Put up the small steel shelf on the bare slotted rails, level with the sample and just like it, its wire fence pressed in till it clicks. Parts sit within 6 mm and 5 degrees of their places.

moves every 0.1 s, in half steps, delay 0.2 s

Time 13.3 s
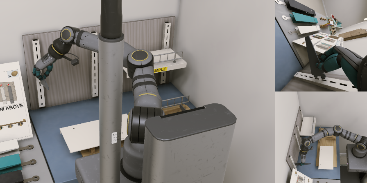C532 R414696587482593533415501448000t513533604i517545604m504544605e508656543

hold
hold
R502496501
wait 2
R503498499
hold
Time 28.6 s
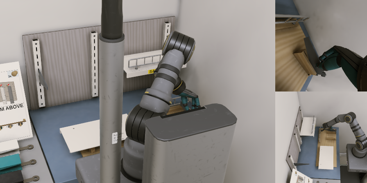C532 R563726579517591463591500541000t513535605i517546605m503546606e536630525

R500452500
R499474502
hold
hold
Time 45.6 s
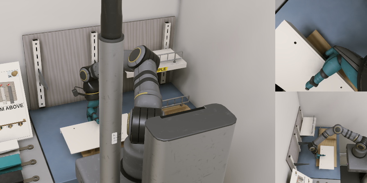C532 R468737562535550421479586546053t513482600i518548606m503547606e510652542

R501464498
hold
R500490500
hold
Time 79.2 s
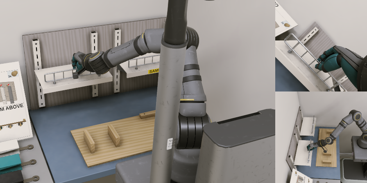C532 R448685585475587542457451576006t513531604i518550605m504548605e535620516

hold
R500498500
R502496501
R503494499
R503486499502506501500
R501474498504516502500
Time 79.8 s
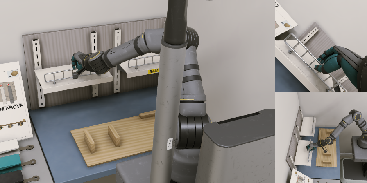C532 R448685585475587542457451576013t513527604i518552605m504552605e535620516

R501470498504520502500
hold
R503488499
hold
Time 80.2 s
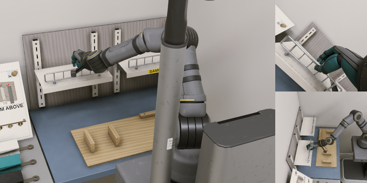C532 R448682585477586545462450578013t513527604i518552605m504552605e534618515

hold
hold
Rt500503500i500497500m500497500
Rt500505500i500495500m500494500
Ri500495500
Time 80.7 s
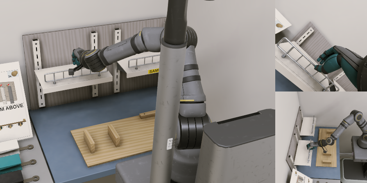C532 R448680585479586546464449579012t513527604i518552605m504552605e534618514

Rt500505500i500494500m500494500
Rt500504500i500494500m500494500
Rt500504500i500495500
Rt500501500i500498499m500499499
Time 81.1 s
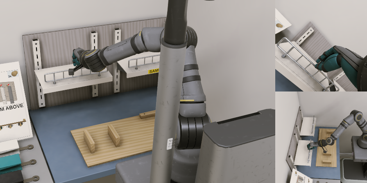C532 R448680585479586546464449579001t513532604i518546606m504546606e534618514

R502506501t501511496i499491497m500496498
R502512501t503524488i498482491m501491495
R502518501t504529485i498481490m501490495
R500520500t503520491i498487494m500494497
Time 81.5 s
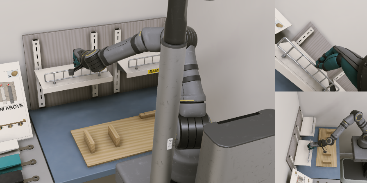C532 R448681585479586546464449578000t512535604i518541605m504541605e534618514

R501522503t502510496i500493497m499498499
R500528504t502503499i499497499m500499500
R500532504
R500538504498502499500m500497500
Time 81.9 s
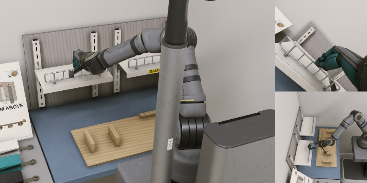C532 R448682584478586547464448578000t512538603i520540605m504542604e533619515

hold
hold
hold
hold
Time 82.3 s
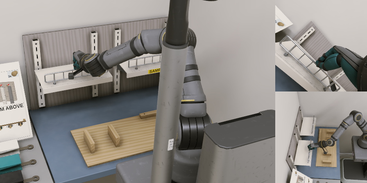C532 R448683584479585548465447577000t512537603i518542606m504543604e533619515

R501522507
R501512507e506504505
R501500507
R501492507
R502492505
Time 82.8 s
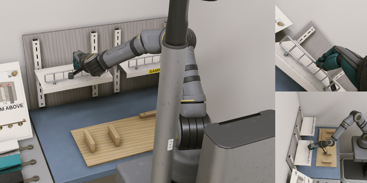C532 R448682584479585548465448578000t512537603i518542606m504542604e533619515

hold
hold
Rt502507498i499495498
Rt502508498i499494498m500498499
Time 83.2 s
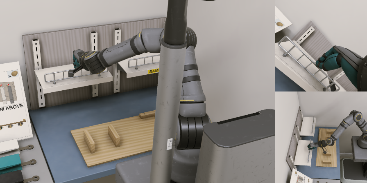C532 R448682585479586547465449578000t512536604i518542605m504541605e533619515

Rt502509497i499493497
Rt502507497i500494498m500499499
Rt502500499i500501499m500504500
Rt501492500i500510501m500509500
Rt501490501i500510501m500510501
Ri500510501
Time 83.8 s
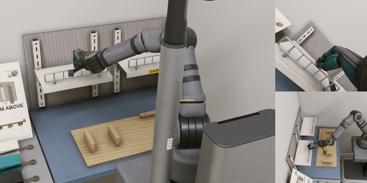C532 R448681585479586547465449579000t512536604i518542606m503543605e533619515

Ri500509500m500504500
hold
hold
Ri500500498
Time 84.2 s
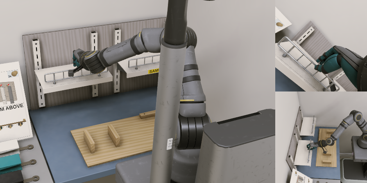C532 R448681585479586547465449579011t513527605i517551607m503552605e533619515

hold
R501504503
R500512504498500499500
R499516506
hold
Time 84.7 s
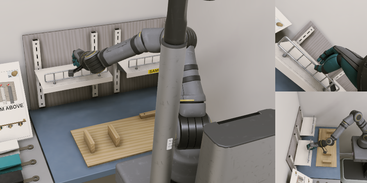C532 R448682585479586547465449579012t513527605i517552605m503552605e533619515

hold
hold
R500500500
hold
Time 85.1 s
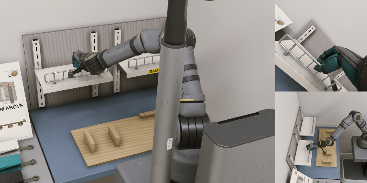C532 R448684585480587546465450579012t513527605i517552605m503552605e533620516

Rt500503500i500499500m500498500
Rt500506500i500497500m500495500
hold
Rt500505500i500496500m500495500
Rt500500499i500496500m500495500
Rt500500499i500496500m500495500
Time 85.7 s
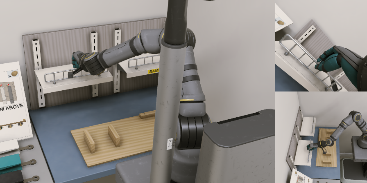C532 R448684585480587546465450579006t513530605i517549605m503548605e533620516

Ri500496500m500498500
Ri500496501m500500499
Rt500503499i500500499m500498499
Rt501507498i500498498m500497498
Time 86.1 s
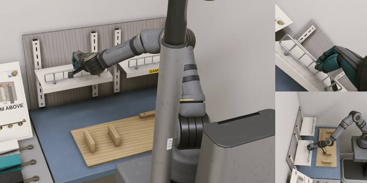C532 R448684585480586546465450579003t513529605i517545605m503545606e533620516

Rt501511497i500496497m500495498
Rt501511497i500494498
hold
R502496501m501495498
R502494501
R502492501
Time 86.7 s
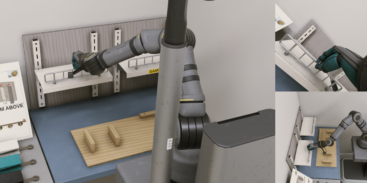C532 R448684585480587546464450579001t513531604i518544605m503544605e533620516

hold
hold
hold
hold
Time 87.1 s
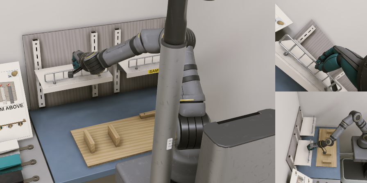C532 R448683585480587546464450579001t513530605i518544605m504544605e533620516

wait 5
R503494499t501506498i499498499m500498499
Rt500501500i500499500m500499500
R504492497t500499500i500501500m500501500
R505492496t500498500i501502500m500502500
R506476488t500497500i500504500m500503500
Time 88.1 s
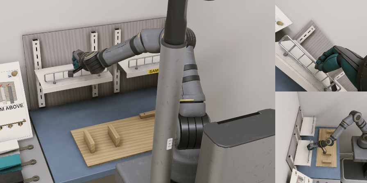C532 R448683585480586546465450579001t513530605i518543605m504543605e533619515

R514456473t500495500i500507501m500508500
R521440455505500503500t500491500i500512501m500512500
R529438436509500505500t500494500m500511500
R534442421512500506500i500507500
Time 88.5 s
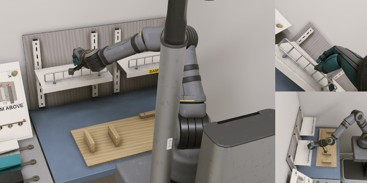C532 R449678583480586546465450579010t513526605i518549605m504549605e534617513

R540448415517500507500
R537458420515500506500
R532468433513500505500
R522482457
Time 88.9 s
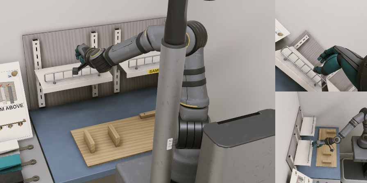C532 R454669571476582552466442575024t513521605i518557605m504558605e537609497

hold
hold
hold
hold
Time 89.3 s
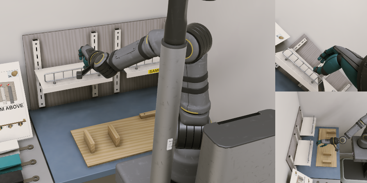C532 R458665564475579556467439572024t513521605i518557605m504558605e537606482

hold
hold
hold
hold
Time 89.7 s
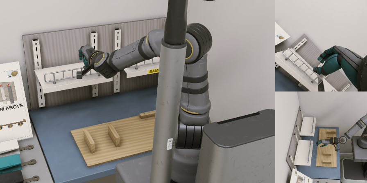C532 R458665563475579556467439572024t513521605i518557605m504558605e537606482

hold
hold
hold
